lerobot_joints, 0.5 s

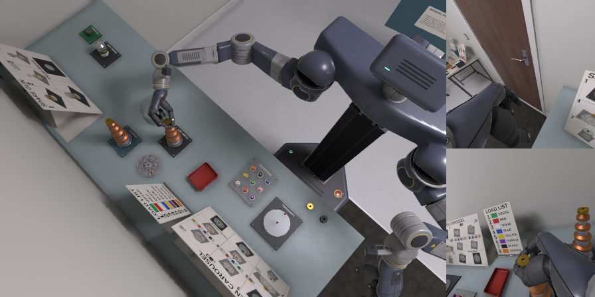R joints 84 73 -74 50 130 -81 -16, 472 -492 194, 7 84 -54, 100 -9 0, 0, tips 16 39 122, 18 49 122, 6 48 65, -10 40 59, -21 39 54. L joints 66 95 -57 120 67 -111 106, 443 289 325, 29 -18 -94, -54 -84 0, 32, tips 16 -14 124, 15 -79 125, 6 -43 74, -10 -40 66, -21 -39 59. Torso joints 599. Base. Camera 671 -17 1300, -23 -24 -94, -71 70 0
{"right_j1.pos": 84.2, "right_j2.pos": 72.8, "right_j3.pos": -73.9, "right_j4.pos": 49.8, "right_j5.pos": 130.5, "right_j6.pos": -81.2, "right_j7.pos": -16.4, "right_grip.pos": 0, "right_thumb_x.pos": 16.3, "right_thumb_y.pos": 38.7, "right_thumb_z.pos": 122.5, "right_index_x.pos": 17.6, "right_index_y.pos": 49.4, "right_index_z.pos": 121.9, "right_middle_x.pos": 5.7, "right_middle_y.pos": 48.3, "right_middle_z.pos": 64.7, "right_ring_x.pos": -9.6, "right_ring_y.pos": 40.1, "right_ring_z.pos": 59.4, "right_little_x.pos": -21.1, "right_little_y.pos": 39.2, "right_little_z.pos": 54.0, "left_j1.pos": 65.5, "left_j2.pos": 94.5, "left_j3.pos": -56.9, "left_j4.pos": 120.1, "left_j5.pos": 66.8, "left_j6.pos": -111.0, "left_j7.pos": 106.2, "left_grip.pos": 34, "left_thumb_x.pos": 15.5, "left_thumb_y.pos": -13.8, "left_thumb_z.pos": 124.0, "left_index_x.pos": 14.6, "left_index_y.pos": -79.1, "left_index_z.pos": 125.2, "left_middle_x.pos": 6.0, "left_middle_y.pos": -43.5, "left_middle_z.pos": 74.2, "left_ring_x.pos": -9.8, "left_ring_y.pos": -40.2, "left_ring_z.pos": 66.1, "left_little_x.pos": -21.3, "left_little_y.pos": -38.7, "left_little_z.pos": 59.4, "t1.pos": 598.6, "forward.pos": 0.0, "left.pos": 0.0, "turn_left.pos": 0.0}

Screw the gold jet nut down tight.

{"right_j1.pos": 97.7, "right_j2.pos": 68.7, "right_j3.pos": -77.9, "right_j4.pos": 71.9, "right_j5.pos": 122.9, "right_j6.pos": -59.1, "right_j7.pos": 0.9, "right_grip.pos": 0, "right_thumb_x.pos": 20.1, "right_thumb_y.pos": 73.7, "right_thumb_z.pos": 103.2, "right_index_x.pos": 23.4, "right_index_y.pos": 21.5, "right_index_z.pos": 104.3, "right_middle_x.pos": 6.5, "right_middle_y.pos": 46.2, "right_middle_z.pos": 64.9, "right_ring_x.pos": -10.6, "right_ring_y.pos": 41.8, "right_ring_z.pos": 56.0, "right_little_x.pos": -21.2, "right_little_y.pos": 40.5, "right_little_z.pos": 51.8, "left_j1.pos": 65.6, "left_j2.pos": 94.4, "left_j3.pos": -57.0, "left_j4.pos": 120.4, "left_j5.pos": 66.7, "left_j6.pos": -110.9, "left_j7.pos": 106.3, "left_grip.pos": 34, "left_thumb_x.pos": 15.6, "left_thumb_y.pos": -13.9, "left_thumb_z.pos": 124.0, "left_index_x.pos": 14.6, "left_index_y.pos": -79.2, "left_index_z.pos": 125.2, "left_middle_x.pos": 6.2, "left_middle_y.pos": -43.3, "left_middle_z.pos": 73.7, "left_ring_x.pos": -9.8, "left_ring_y.pos": -40.2, "left_ring_z.pos": 65.9, "left_little_x.pos": -20.6, "left_little_y.pos": -39.0, "left_little_z.pos": 59.3, "t1.pos": 599.9, "forward.pos": 0.2, "left.pos": -0.2, "turn_left.pos": 0.0}
